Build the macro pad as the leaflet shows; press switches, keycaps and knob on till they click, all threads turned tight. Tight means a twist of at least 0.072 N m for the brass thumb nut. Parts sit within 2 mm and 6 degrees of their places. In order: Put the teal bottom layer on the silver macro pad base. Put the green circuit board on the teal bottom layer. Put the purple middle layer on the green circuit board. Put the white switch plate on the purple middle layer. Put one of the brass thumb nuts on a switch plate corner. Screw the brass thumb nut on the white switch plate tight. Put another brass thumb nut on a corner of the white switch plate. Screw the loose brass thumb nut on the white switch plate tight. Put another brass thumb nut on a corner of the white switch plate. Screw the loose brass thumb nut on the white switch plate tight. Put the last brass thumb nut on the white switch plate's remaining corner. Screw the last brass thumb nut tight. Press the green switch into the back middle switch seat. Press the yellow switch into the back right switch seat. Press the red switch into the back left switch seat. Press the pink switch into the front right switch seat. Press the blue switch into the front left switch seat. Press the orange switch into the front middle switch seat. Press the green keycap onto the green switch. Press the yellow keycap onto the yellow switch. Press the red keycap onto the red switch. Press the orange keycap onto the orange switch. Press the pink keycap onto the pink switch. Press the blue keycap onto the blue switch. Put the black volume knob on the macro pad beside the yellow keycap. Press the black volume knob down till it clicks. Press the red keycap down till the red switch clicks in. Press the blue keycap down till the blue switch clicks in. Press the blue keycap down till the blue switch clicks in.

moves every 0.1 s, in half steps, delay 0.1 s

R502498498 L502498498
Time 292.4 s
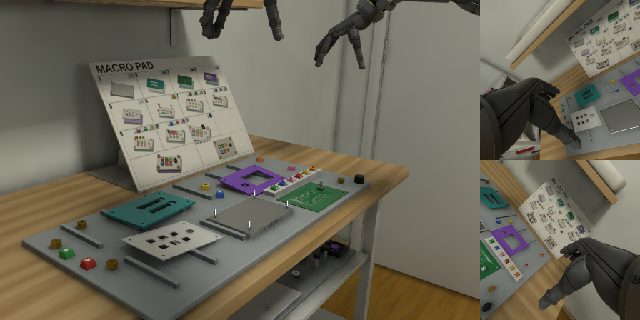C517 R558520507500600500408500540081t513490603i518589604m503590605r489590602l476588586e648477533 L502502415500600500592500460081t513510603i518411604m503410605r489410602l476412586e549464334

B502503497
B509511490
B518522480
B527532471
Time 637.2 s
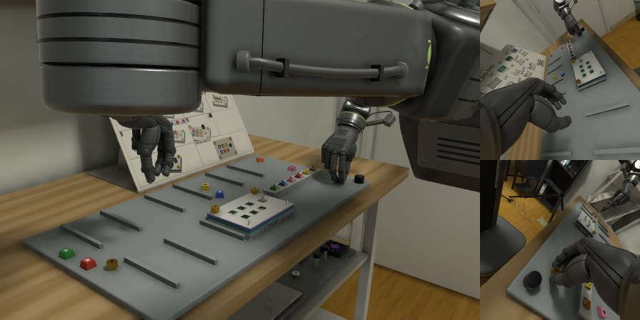C517 R561582487501600500438501422010t512526606i520549606m505548606r492534556l482532550e640507511 L469553408500600500469500405021t513478604i520443605m505444606r492466555l482467550e482500317

hold
Ri499496498
Rt501510497i499495498m500495498r500500498l500500498
Rr500500498
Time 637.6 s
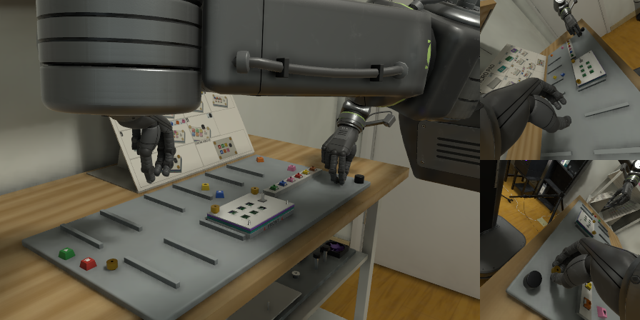C517 R561582487501600500438500422008t513529605i520550605m505549605r492534553l483533548e640507511 L469553408500600500469500405021t513478604i520443605m505444606r492466555l482467550e482500317

Rr500500498l500500498
hold
Rr500500498l500501498
hold
R502494498
R502486498r500501498l500501498
R500472498500498500500
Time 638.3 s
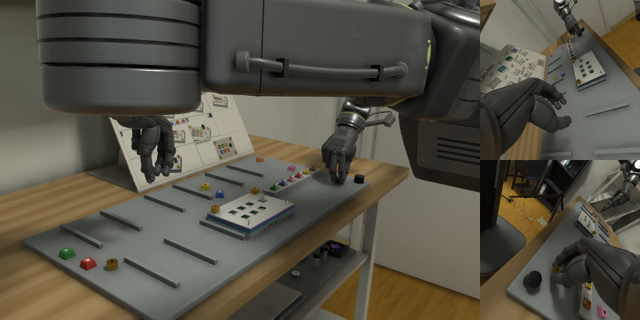C517 R561582487501600500438500422008t513529605i520550605m505549605r492534550l482534544e640507511 L469553408500600500469500405021t513478604i520443605m505444606r492466555l482467550e482500317

R497460493500494500500
R482454476500482500500
R466458455500468500500r500501499
R444470430500452500500
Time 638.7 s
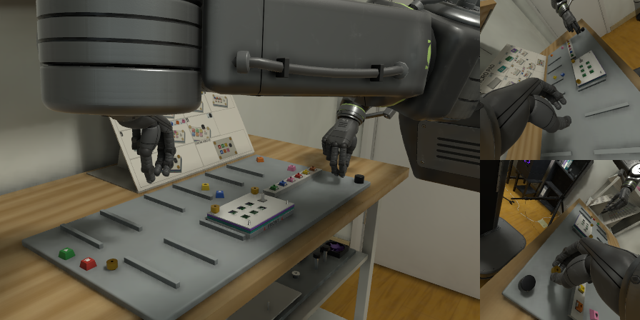C517 R560576486501600500441500419008t513529605i520550605m505549605r492535548l482535543e640506511 L469553408500600500469500405021t513478604i520443605m505444606r492466555l482467550e482500317

R431484413500438500500
R426494402500432500500
R422496399500428502500
R423496395498428502500
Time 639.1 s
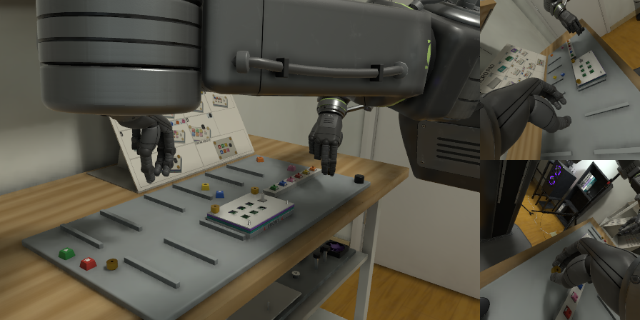C517 R549573473501600501470501405008t513529605i520550605m505549605r492535547l482535543e619504516 L469553408500600500469500405021t513478604i520443605m505444606r492466555l482467550e482500317

R422496397498428502500e328508474
R426496400498430502500e331506457
R429498407500434502500
R440498419500444502500
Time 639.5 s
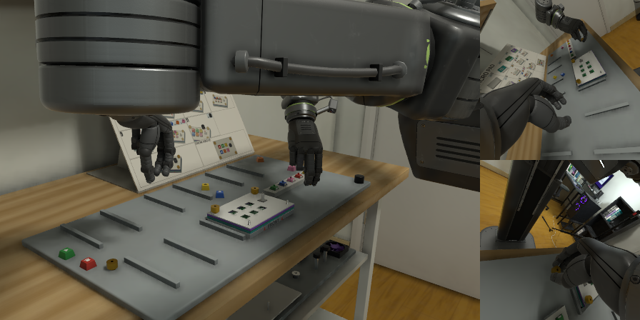C517 R535572456501600500513500401008t513529605i520550605m505549605r492535547l482535543e590505513 L469553408500600500469500405021t513478604i520443605m505444606r492466555l482467550e482500317

R453500436500456502500
R470506457500470502500
R483512474500482502500
hold
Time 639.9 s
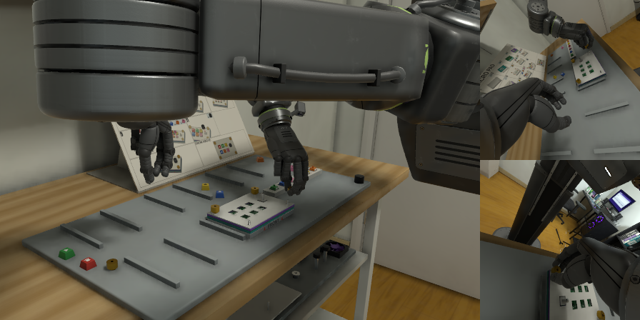C517 R526573444501600500541500409008t513529605i520550605m505549605r492535547l482535543e571507504 L469553408500600500469500405021t513478604i520443605m505444606r492466555l482467550e482501317

R499504496
hold
R502500500500500500500
hold
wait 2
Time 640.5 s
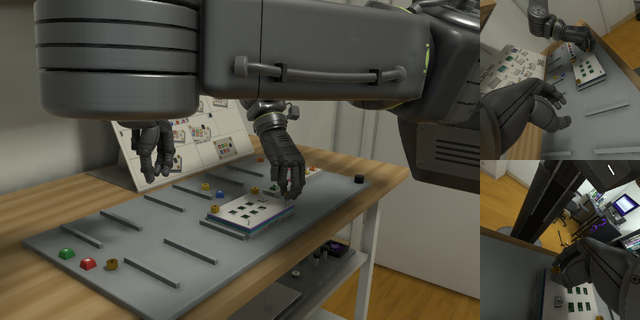C517 R524574442500600500544500410008t513529605i520550605m505549605r492535547l482535543e569508503 L469553408500600500469500405021t513478604i520443605m505444606r492466555l482467550e482501317

hold
hold
R504498501
hold
hold
R504500501
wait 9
R500500502
R498502502
hold
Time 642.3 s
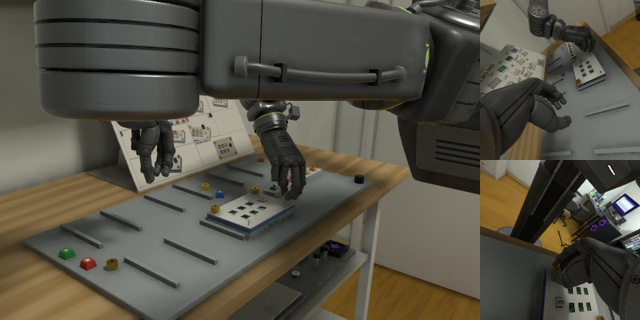C517 R524574443500600500544500410008t513529605i520550605m505549605r492535547l482535543e569508503 L469553408500600500469500405021t513478604i520443605m505444606r492466555l482467550e482501317

R502504500t502509498i499494498r499501499
R502504500
R504506501
R502508500
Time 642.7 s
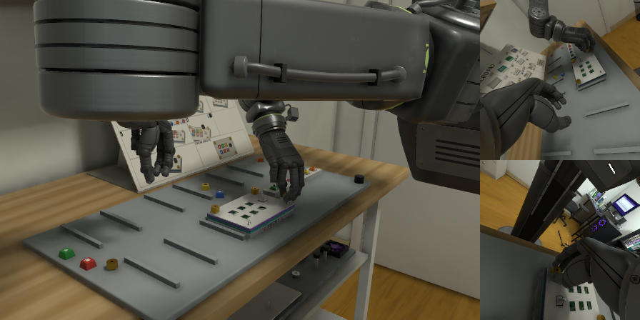C517 R524575443500600500544500410008t513528605i520549605m505548605r491536547l482535543e569509503 L469553408500600500469500405021t513478604i520443605m505444606r492466555l482467550e482501317

hold
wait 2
Ri499495499m500497499
Rt500499500i501501500m498501500r500500501l500500501
Rt500495500i503504500m497503500r500499502l500499502
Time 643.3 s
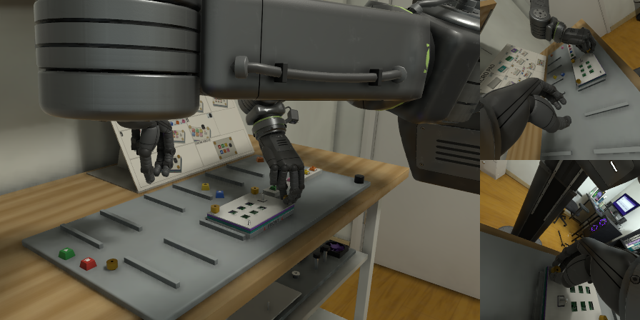C517 R524576443500600500544500410008t513529605i520550605m505549605r491536547l482535543e568510503 L469553408500600500469500405021t513478604i520443605m505444606r492466555l482467550e482501317

Rt499495500i503502500m498503500
R504500501t497497500i504500500m501504500r500499502
Rt495499500i504497500m503504500l501500501
Rt494501500m504503500r500500501l501500501
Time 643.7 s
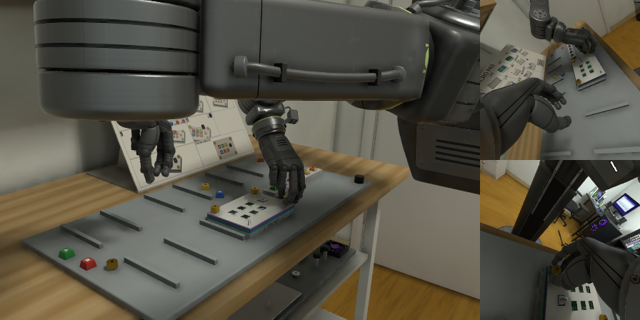C517 R524576443500600500544500410015t513524605i524552605m503552606r491535549l481534544e568510503 L469553408500600500469500405021t513478604i520443605m505444606r492466555l482467550e482501317

Rt497504500i501496500m503500500r500500501
Rt501509499i497494499m502495499r500500501l500500501
Rt504513498i495492498m501492498
Rt507511498i495494498m500491497r500500501l500500501
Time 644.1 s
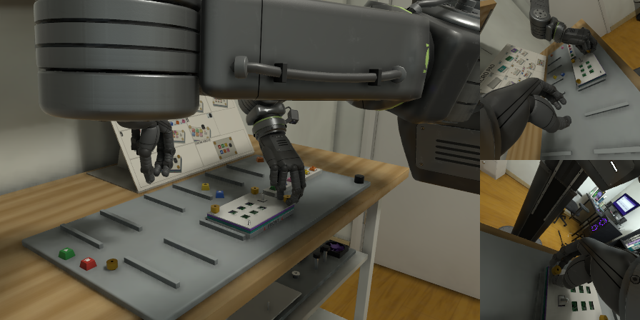C517 R524576443500600500544500410010t508528605i526548605m508553605r491535550l482534545e569510503 L469553408500600500469500405021t513478604i520443605m505444606r492466555l482467550e482501317

Ri496496499
hold
Rt506510497i496497498m497492498
hold
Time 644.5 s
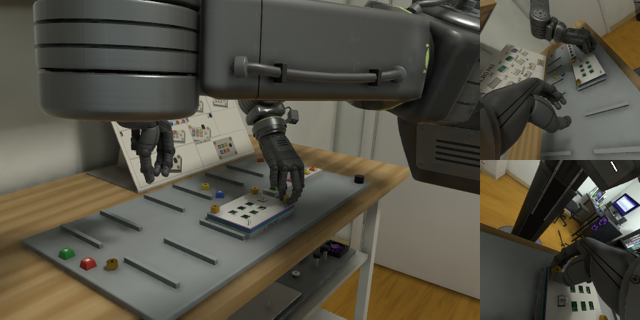C517 R524576443500600500544500410007t511529605i523547606m509551605r491535551l482534546e568510503 L469553408500600500469500405021t513478604i520443605m505444606r492466555l482467550e482501317

Rt505511496i496496497m497492498
Rt505511497i496495498m498492498
Ri496495498m498492498
hold
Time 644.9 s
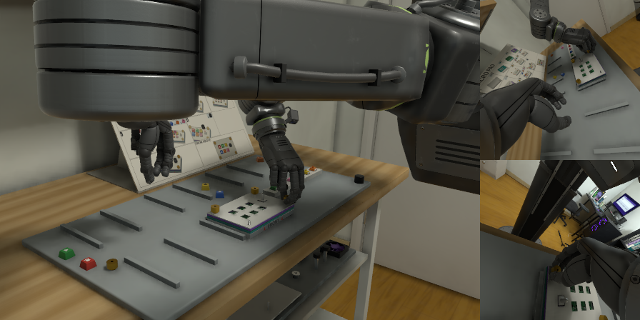C517 R524576443500600500544500410008t515529605i520550605m506549606r491535551l482534546e568510503 L469553408500600500469500405021t513478604i520443605m505444606r492466555l482467550e482501317

Rt501500500i498500500m498498500
Rt501498500i500502500m496500500
Rt501495500i501504500m495501500
Rt500496499i502503499m496502499
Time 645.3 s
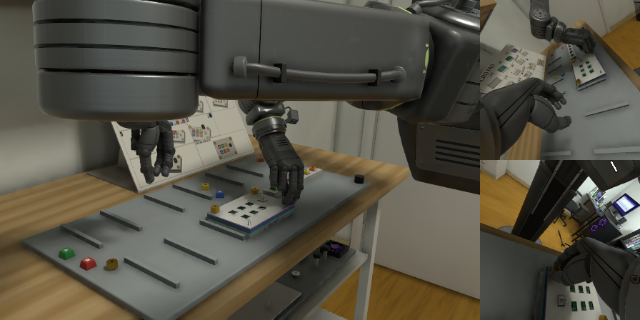C517 R524576443500600500544500410009t517528606i517553606m503547606r491535551l482534546e569510503 L469553408500600500469500405021t513478604i520443605m505444606r492466555l482467550e482501317

R502500500t496496500i505500500m500504500
Rt492498500i507497500m504506500
Rt490500500i507494500m507507500
Rt493503500m506504500
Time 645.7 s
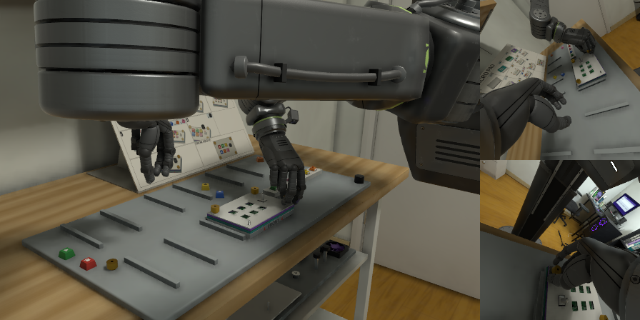C517 R524576443500600500544500410016t514524605i523554605m501550606r491535551l482534546e569510503 L469553408500600500469500405021t513478604i520443605m505444606r492466555l482467550e482501317

Rt498507499i499494499m504499499
Rt503512498i495493498m502493498
Rt505513497i494492498m501491498
Rt506509498i496496499m500492498
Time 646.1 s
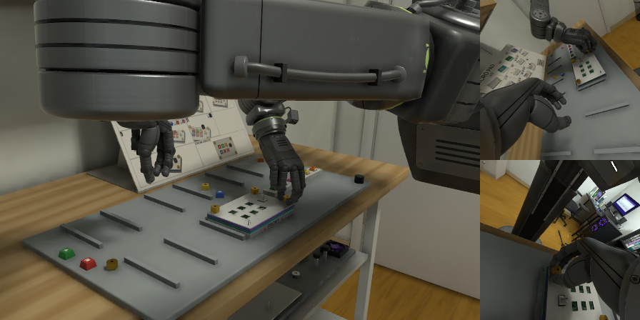C517 R524576443500600500544500410008t509529605i524547605m508552605r491535551l482534546e569510503 L469553408500600500469500405021t513478604i520443605m505444606r492466555l482467550e482501317

Rt506509498
Rt506509498m497492498
Rt506510497i497496498
Ri496496498m497492498
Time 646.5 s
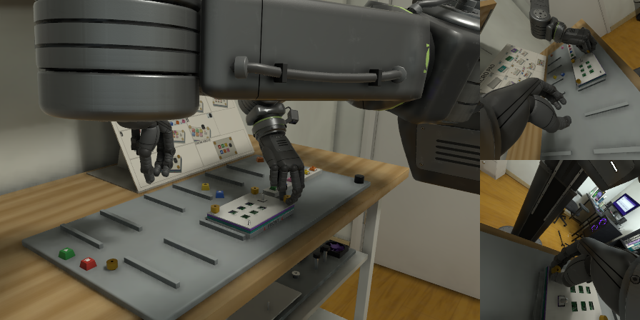C517 R524576443500600500544500410007t511529605i523548605m509551605r491535551l482534546e568510503 L469553408500600500469500405021t513478604i520443605m505444606r492466555l482467550e482501317

Rt505511497i495496498m497492498
hold
Rt504511497i496495498m498492498
hold
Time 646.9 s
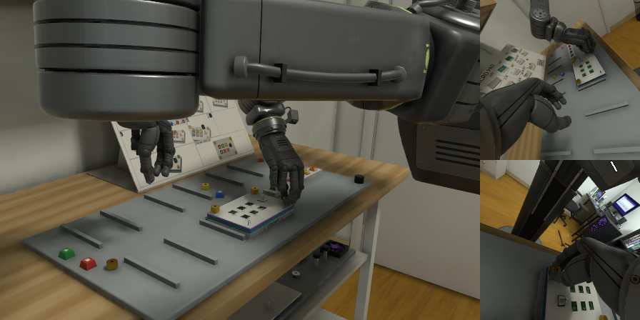C517 R524576443500600500544500410007t516529605i519551606m505548606r491535551l482534546e568510503 L469553408500600500469500405021t513478604i520443605m505444606r492466555l482467550e482501317

Rt501499500i499501500m498499500
Rt501495500i501504500m496501500
Rm496503500
Rt498496499i504501499m498504499
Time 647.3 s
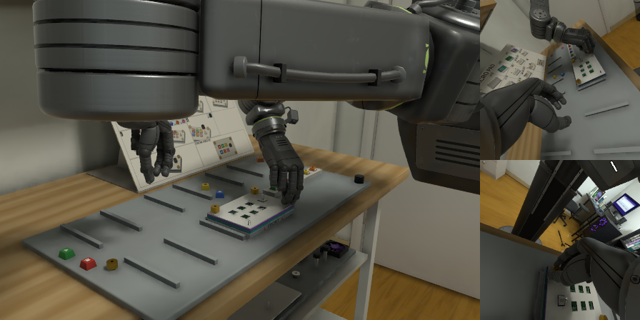C517 R524576443500600500544500410009t518528605i517553606m503546606r491535551l482534546e569510503 L469553408500600500469500405021t513478604i520443605m505444606r492466555l482467550e482501317

Rt493497500i507498500m502506500
Rt490499500i508495500m506507500
Rt491501500i506495500m506506500
Rt496505499i501494499m505501499
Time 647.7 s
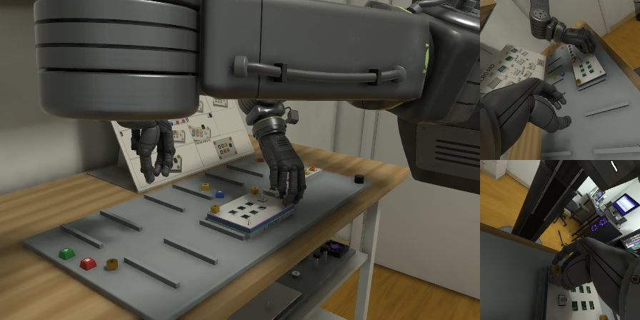C517 R524576443500600500544500410016t513524605i524553606m503552606r491535551l482534546e569510503 L469553408500600500469500405021t513478604i520443605m505444606r492466555l482467550e482501317

Rt501510499i497493499m503495499
Rt504513498i494492498m501491498
Rt506510498i495495499m500491498
Rt506509498
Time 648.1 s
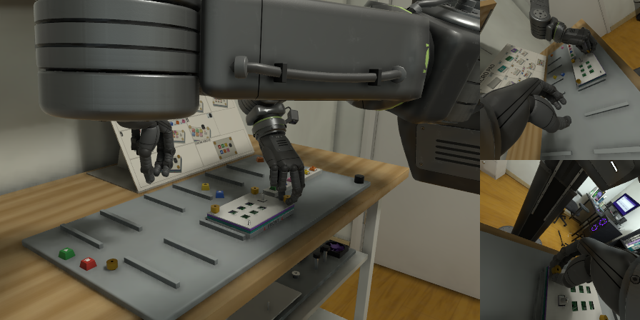C517 R524576443500600500544500410006t509530605i524546605m508552605r491535551l482534546e569510503 L469553408500600500469500405021t513478604i520443605m505444606r492466555l482467550e482501317

Rm498493498
Rt506510497i497496498m497492498
Ri496496498
Rt505510497m497492498
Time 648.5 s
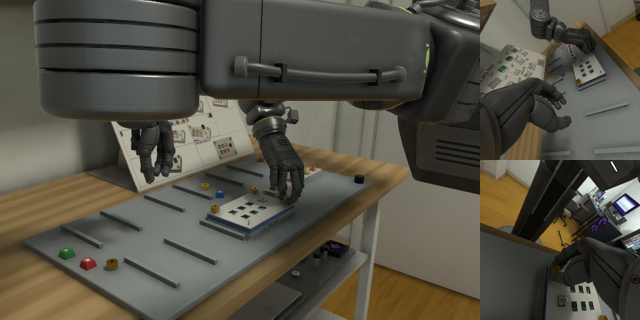C517 R524576443500600500544500410007t512529605i522548606m508550605r491535551l482534546e568510503 L469553408500600500469500405021t513478604i520443605m505444606r492466555l482467550e482501317

Rt505511497i496496498
Rm498492498
Ri497495497
Rt502500500i498501500m498498500
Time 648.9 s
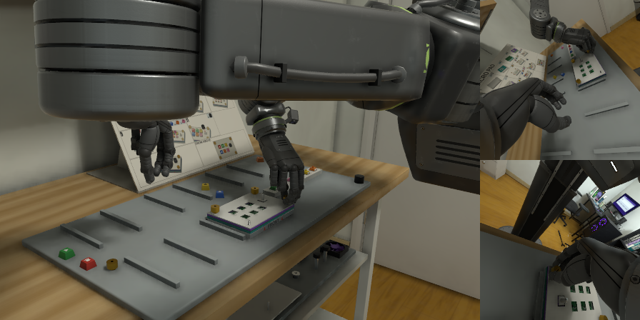C517 R524576443500600500544500410007t516529605i519551606m505548606r491535551l482534546e568510503 L469553408500600500469500405021t513478604i520443605m505444606r492466555l482467550e482501317

Rt502497500i500503500m496500500
Rt502495500i501504500m496501500
Rt499496499i503502499m497502499
Rt495497499i505500499m501505499
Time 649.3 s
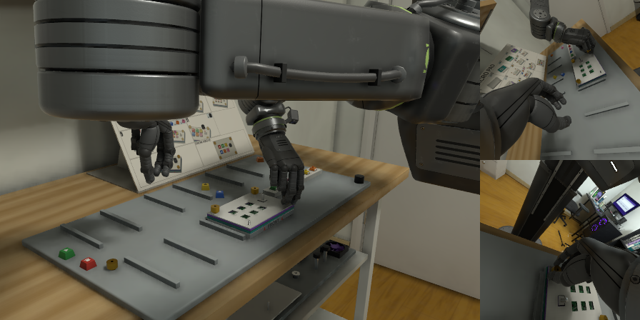C517 R524576443500600500544500410011t518527605i518554606m501547606r491535551l482534546e569510503 L469553408500600500469500405021t513478604i520443605m505444606r492466555l482467550e482501317

Rt491499500i507496500m505507500
Rt490500500i507495500m507507500
Rt494503500i503494500m505503500
Rt499507499i499494499m503497499
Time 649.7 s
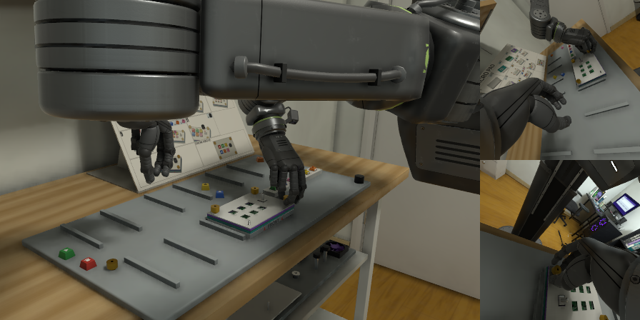C517 R524576443500600500544500410016t510524605i525552605m505554605r491535551l482534546e569510503 L469553408500600500469500405021t513478604i520443605m505444606r492466555l482467550e482501317

Rt503512498i495492498m502492498
Rt505513497i494493498m501491498
Rt506509498i496496499m499492498
hold
